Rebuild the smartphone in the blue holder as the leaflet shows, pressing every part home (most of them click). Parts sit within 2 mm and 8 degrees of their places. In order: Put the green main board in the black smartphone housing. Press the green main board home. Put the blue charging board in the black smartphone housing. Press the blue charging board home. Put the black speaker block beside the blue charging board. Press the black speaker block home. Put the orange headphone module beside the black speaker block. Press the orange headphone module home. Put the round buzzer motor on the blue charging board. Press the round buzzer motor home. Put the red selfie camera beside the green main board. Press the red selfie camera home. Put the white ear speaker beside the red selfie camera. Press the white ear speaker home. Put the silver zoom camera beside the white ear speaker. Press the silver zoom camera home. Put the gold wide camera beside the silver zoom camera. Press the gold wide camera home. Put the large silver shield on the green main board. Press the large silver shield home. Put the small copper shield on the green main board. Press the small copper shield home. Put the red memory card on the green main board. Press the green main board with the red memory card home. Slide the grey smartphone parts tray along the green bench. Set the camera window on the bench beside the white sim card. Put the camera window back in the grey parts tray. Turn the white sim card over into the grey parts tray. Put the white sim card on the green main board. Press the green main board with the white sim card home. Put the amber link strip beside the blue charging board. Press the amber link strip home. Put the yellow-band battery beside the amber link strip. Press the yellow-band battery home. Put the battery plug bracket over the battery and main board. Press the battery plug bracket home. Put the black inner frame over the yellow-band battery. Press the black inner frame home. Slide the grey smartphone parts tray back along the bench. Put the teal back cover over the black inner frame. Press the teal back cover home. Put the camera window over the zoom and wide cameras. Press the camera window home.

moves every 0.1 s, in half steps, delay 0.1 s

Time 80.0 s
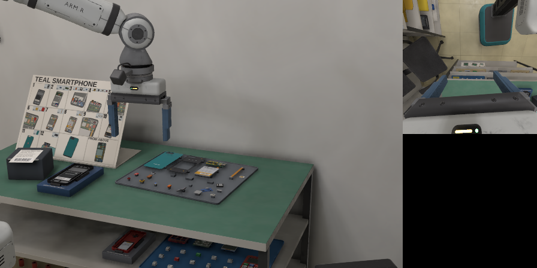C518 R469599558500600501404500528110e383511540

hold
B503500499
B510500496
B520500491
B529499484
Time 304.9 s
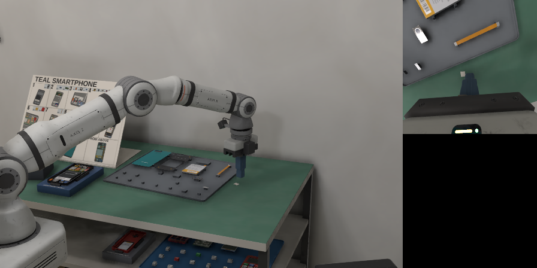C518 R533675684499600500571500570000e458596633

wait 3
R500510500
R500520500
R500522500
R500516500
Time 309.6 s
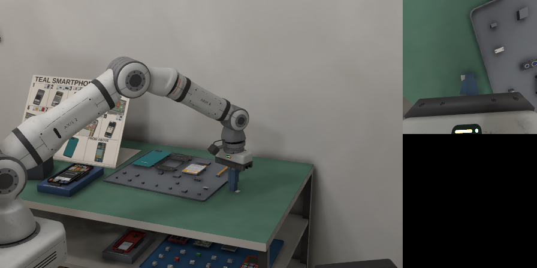C518 R527680668500600501424499565000e455581626

R507502489500466500500
R508502490500466500500
R509502492500468500500
R509502495499480498500
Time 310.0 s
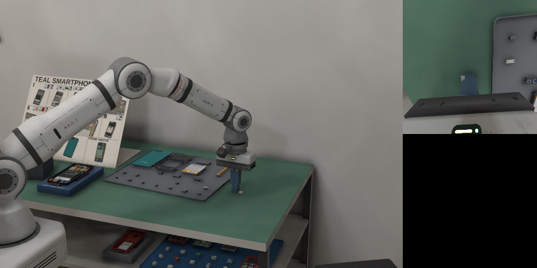C518 R529680666499600501409499541000e456581624

R507500496
R502496499500500500500
R498492501
R498482504500508500500
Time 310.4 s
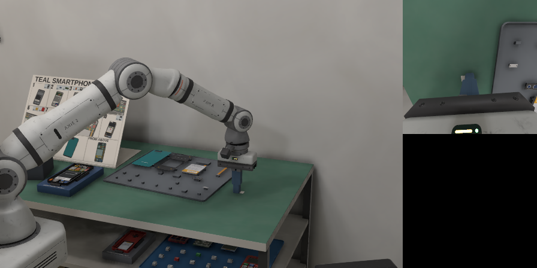C518 R529679665500600500407500538000e456581624

R498478504500518500500
R502484503500534500500
R508494505500552500500
R510500505500562500500
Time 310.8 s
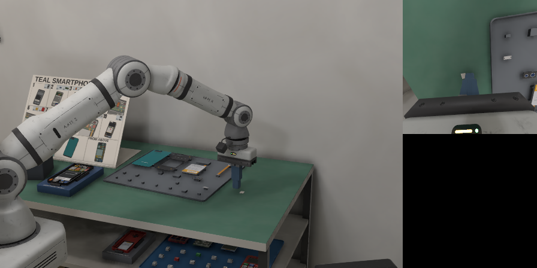C518 R530676666500600500420500559000e456580624

R510500505500566500500
R509498504500568500500
R509498504500568500500
R512498504500566500500
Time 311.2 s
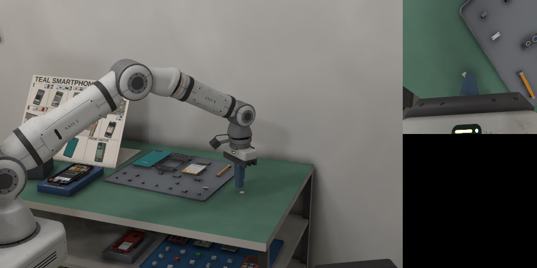C518 R532676667500600500453500588000e457582624

R512500504500566500500
R509500504500568500500
R509498504500566500500
R509498504500560500500
